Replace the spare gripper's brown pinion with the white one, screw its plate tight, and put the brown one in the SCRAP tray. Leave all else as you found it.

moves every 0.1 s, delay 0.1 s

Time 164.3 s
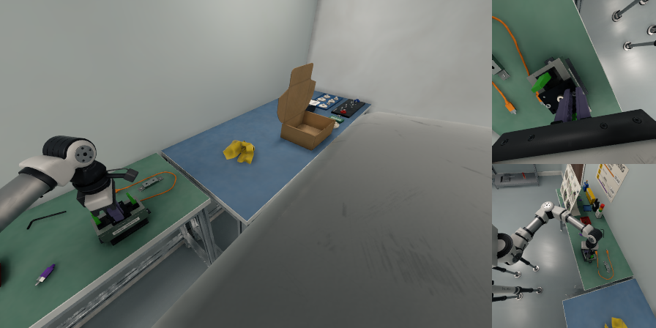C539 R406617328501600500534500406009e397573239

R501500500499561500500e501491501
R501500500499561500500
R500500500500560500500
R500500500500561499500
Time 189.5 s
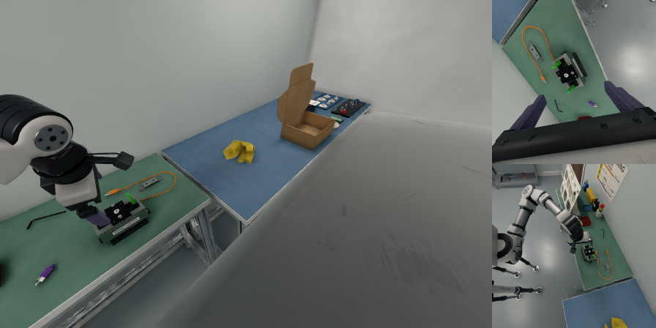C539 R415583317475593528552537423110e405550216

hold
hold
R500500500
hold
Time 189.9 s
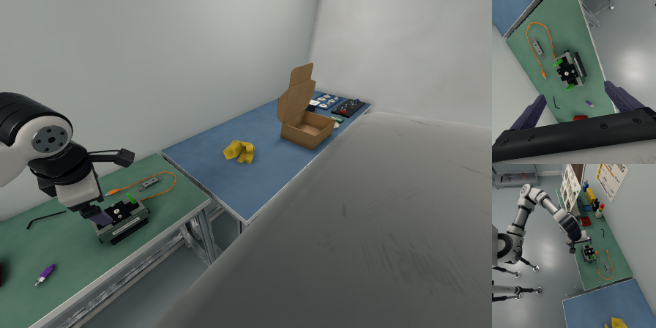C539 R416582316474592528555538425110e405549215

hold
hold
hold
hold
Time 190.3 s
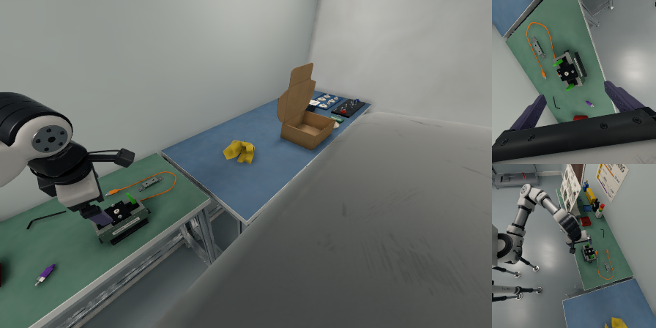C539 R416582316474592528554538425110e405549215

hold
hold
hold
hold
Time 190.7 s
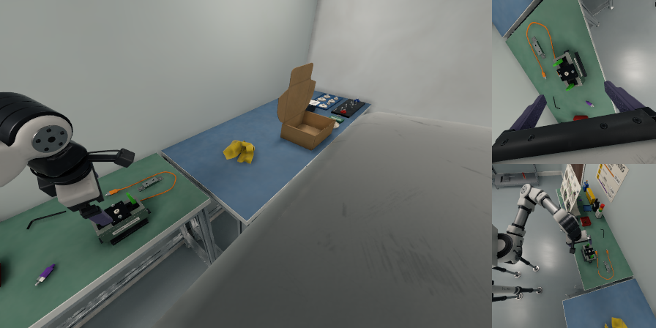C539 R416582316474592528554538425110e405549215

done
